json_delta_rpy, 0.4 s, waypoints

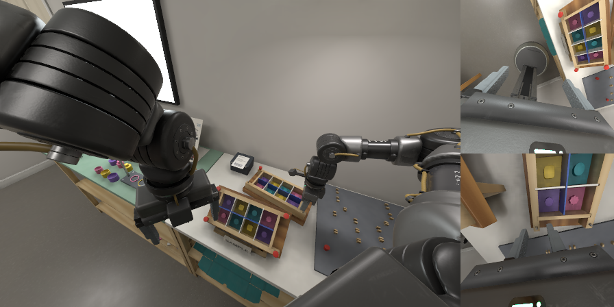R 362 -482 981, 0 0 -100, 61 -79 1, 38. L 316 -20 1240, 0 0 -100, 0 -100 0, 110. Base. Camera 129 -36 1548, 73 -32 -60, -40 -91 0

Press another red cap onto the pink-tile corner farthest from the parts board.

{"right": {"position": {"x": -146.2, "y": -8.4, "z": -59.4}, "rotation": {"roll": 0.1, "pitch": 0.4, "yaw": 0.0}}, "left": {"position": {"x": 0.2, "y": 0.2, "z": -0.1}, "rotation": {"roll": 0.0, "pitch": -0.1, "yaw": 0.0}}, "base": {"forward": 0.1, "left": 0.0, "turn_left": 0.0}}
